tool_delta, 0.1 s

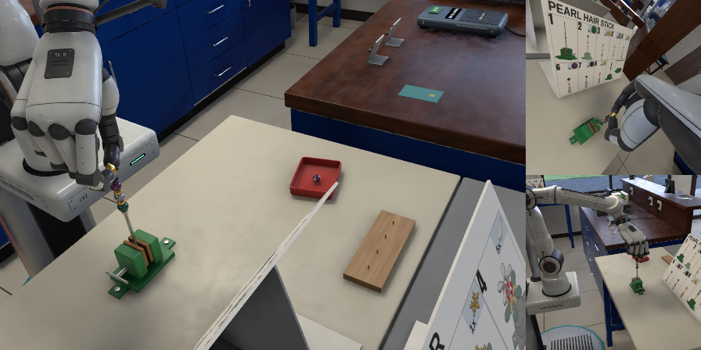R -243 393 522, 1 100 1, -4 1 -100, 0, tips 24 51 154, 26 81 156, 9 64 90, -14 60 80, -31 59 72. Camera 579, -5 61 79, 100 8 0

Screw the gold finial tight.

R500500500499499546500t501504499i501496498m500500500r500500500l501500501
